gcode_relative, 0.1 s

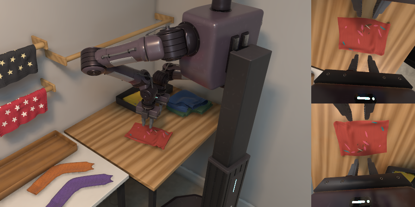R 354 39 923, 5 7 -100, 88 47 8, 27. L 296 145 923, 10 -5 -99, -88 -47 -7, 28. Base. Camera -626 895 1822, 63 -55 -54, -64 -77 3

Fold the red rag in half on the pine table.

T1 G91 G1 X7.1 Y4.3 Z1.9 A-0.2 B0.4 C0.0 S29.8
T2 G91 G1 X7.2 Y3.7 Z2.2 A-0.3 B0.3 C0.0 S28.0
